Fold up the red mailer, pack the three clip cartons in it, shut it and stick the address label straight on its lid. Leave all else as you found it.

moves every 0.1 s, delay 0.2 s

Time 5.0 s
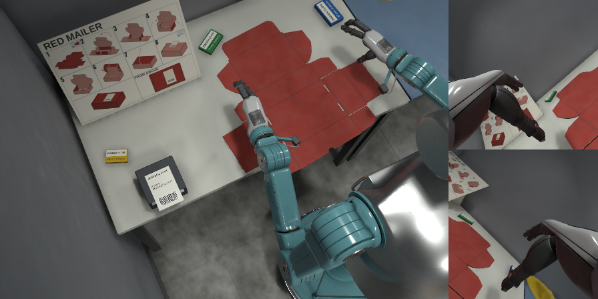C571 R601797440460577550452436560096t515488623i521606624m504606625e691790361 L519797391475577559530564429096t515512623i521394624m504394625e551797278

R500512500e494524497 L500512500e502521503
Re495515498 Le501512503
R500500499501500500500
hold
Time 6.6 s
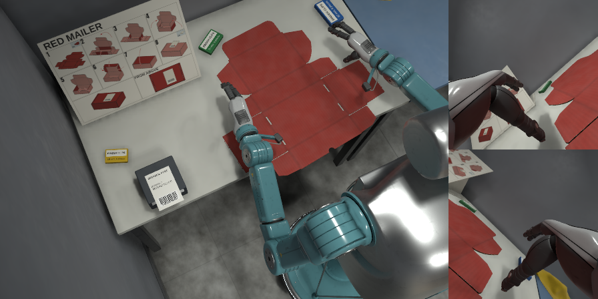C571 R596818454460577550452436560096t515488623i521606624m504606625e680801366 L509818402475577559530564429096t515512623i521394624m504394625e543806286

R500502502
hold
hold
R500507500 L501507500
R500514500 L501514500
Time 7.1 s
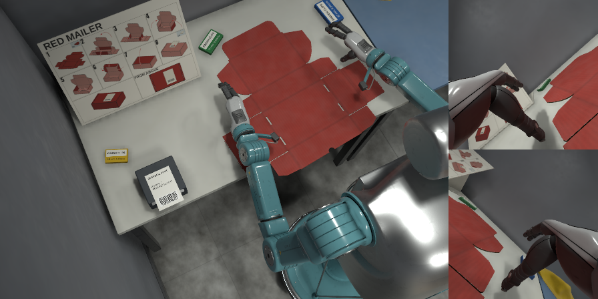C571 R596820456460577550452436560096t515488623i521606624m504606625e679801367 L508820403475577559530564429096t515512623i521394624m504394625e542806287

R500514497 L503513500
R499509494 L505509499
R498504491 L509505497
R497503489 L511504497
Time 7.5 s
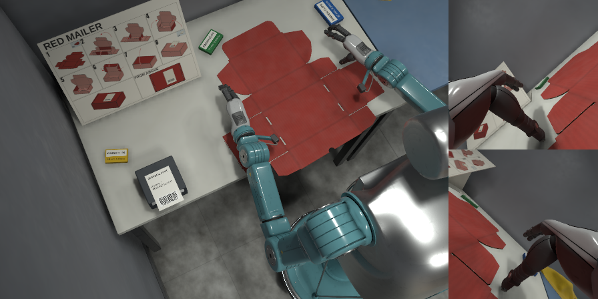C571 R596824455460577550452436560096t515488623i521606624m504606625e678802365 L509824403475577559530564429096t515512623i521394624m504394625e545806287

R498503492 L508503498t502503499
Rt502497499
Lt503505499
Rt503495499 Lt503506498
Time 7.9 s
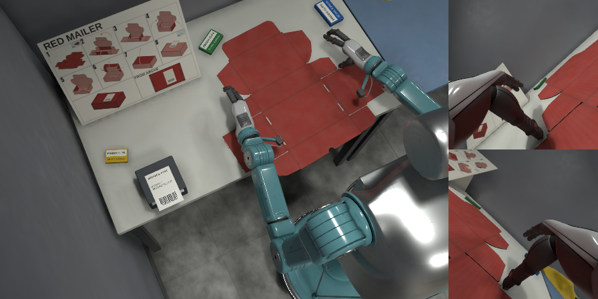C571 R595824452460577550452436560096t514490624i521606624m504606625e678803363 L512824402475577559529564429096t513509624i521394624m504394625e547807286

R500502499 Lt504506498
R503502495500501500500t503495499 L504502499500501500500t503507498
R509501489500503500500t503495498 L507501497500502500500
R515501482500504500500t502494498 L510501493500503500500t503506498
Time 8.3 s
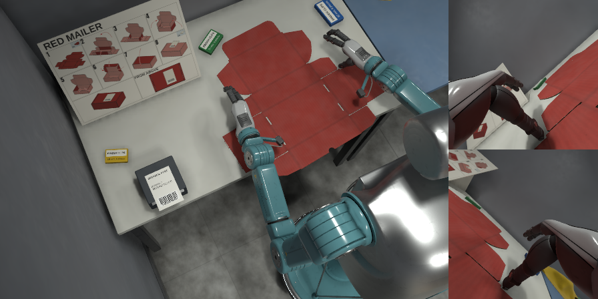C571 R595824452460577550452436560096t514490624i521606624m504606625e678803363 L512824402475577559529564429096t515510624i521394624m504394625e547807286

R520501477500505500500 L513502491500505500500
R523501474500506500500 L515502491500506499500t502505498
R523502474500506500500t499496498 L515502492500506499500
R518502479500505500500 L512502493500504500500t501504499
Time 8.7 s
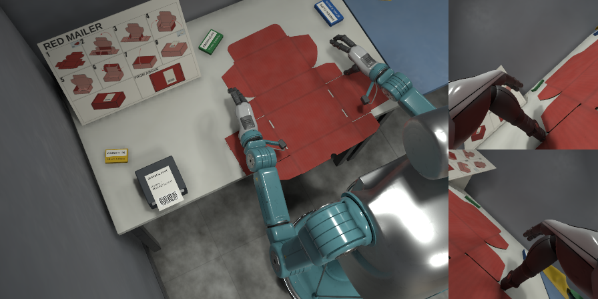C571 R601824445462577552455436562096t517488623i521606624m504606625e680805353 L516824400478576560526564428096t516513623i521394624m504394625e546806282

R512502485500503500500 L509502495500503500500
R507502493500502500500t502497499 L506503497
Rt502498500 Lt501503499
Rt500498500
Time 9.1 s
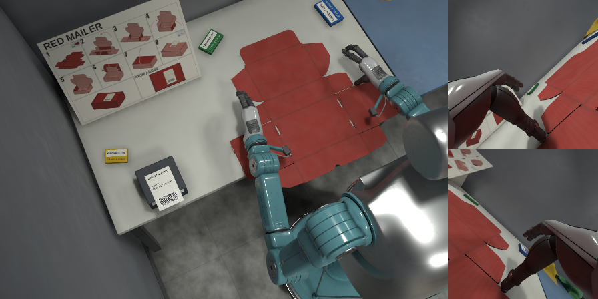C571 R608824436466577554459436565096t516486622i521606624m504606625e682806340 L521824397482577562521564426096t516513623i521394624m504394625e544805278

Rt499499500
R499500500t498505501i500498501m500497500 L501500500t501499500i500502501m500503500
R498491505498499500500t498506502i500495501m500495500 L503491499499502500500t501492501i500508501m500508500
R497481511496498501500t499506502m500495500 L507481497498506500500t500487501i500511501m500512500
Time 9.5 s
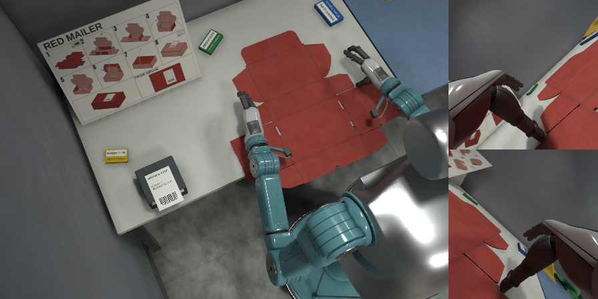C571 R609824436466577554460436565096t517486622i521606624m504606625e682806339 L521824397482577562521564426096t514512623i521394624m504394625e544805277

R497484517491495501500t500507501i500494500m500495500 L516484492497511501500t500486501i500513500m500512500
R497494521486493500500i500495500m500495500 L524494485495515501500i500511500m500512500
R497500524484493500500t500504500i500495500m500495500 L529501481494518501500i500511500m500512500
R497501524483493501500t500504500i500495500m500495500 L529502480494519502500i500512500m500512500
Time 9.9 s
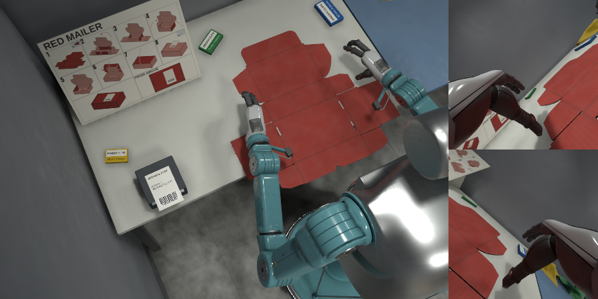C571 R608819439464580548458440568092t515493625i521600625m504601625e685805348 L525819395487578561514562423081t515502624i521406625m504405625e536803275

R497502523483492501500t500504500i500495500m500495500 L529503480493519502500t500499498i500510500m500511500
R499502523483492501500t500504500i500495500m500495500 L530502481493519501500t500493499i500505500m500505500
R499503521483494503500t500504500i500495500m500495500 L530502481493519501500t500488500i500503500m500503500
R498504517484496507500t500504500i500495500m500495500 L529502481493519501500t500496500i500503500m500502500
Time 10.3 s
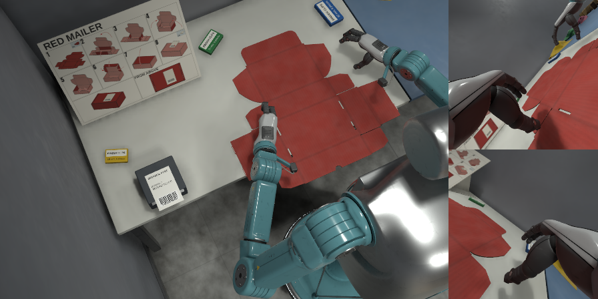C571 R606820448460588523450458576080t515499625i521593625m504595625e691797371 L537820386499583555491555417061t515496624i521421625m504420625e521794269

R498505510486499512500t500504500i500495500m500495500 L529502481493519501500t501485499i500512498m500507499
R499506505488502514500t500504500i500495500m500495500 L530502481494519501500t500497500i500500499m500501500
R500507502490504515500t500504500i500495500m500495500 L530502481494519501500t500490499i500504499m500502499
R499508502490504515500t500504500i500495500m500495500 L530502481493519501500t499502500i500494501m500497500
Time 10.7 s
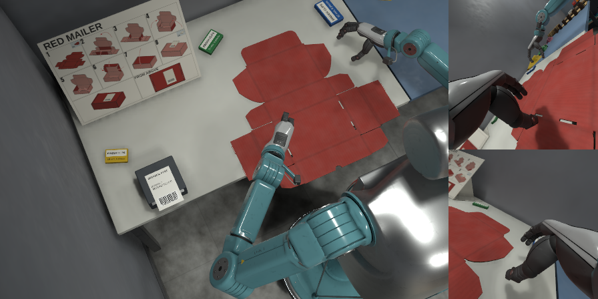C571 R605822455450587500449471581069t515503625i521587625m504588625e691789382 L550821378511589545467546417046t515486624i521426625m504424625e507784271

R499508502490504515500t500504500i500495500m500495500 L529502481493519502500i500496501
R499508502490504516500t500504500i500495500m500495500 L529502482493519502500
R499508502490504516500t500504500i500495500m500495500 L529504482494517501500
R498509502489503515500t500504500i500495500m500495500 L528506483495514501500
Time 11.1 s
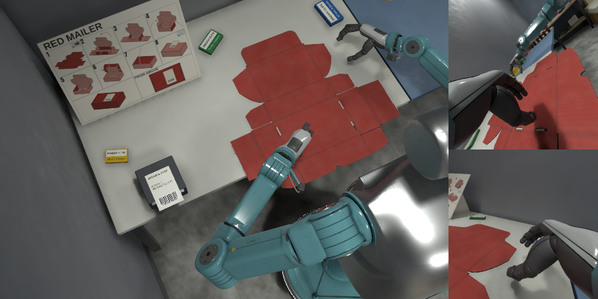C571 R604824455432573491459473587059t515508625i521581625m504582625e689791381 L563822369519593532445537425042t515481624i521425625m504424625e500777277

R498509501489503515500t500504500i500495500m500495500 L525511483497510500500
R498508501490504515500t500504500i500495500m500495500 L520514485498506500500
R498508501491504514500t500505500i500495500m500495500 L512516491
R498507501491503513500t500505500i500495500m500495500 L504516497
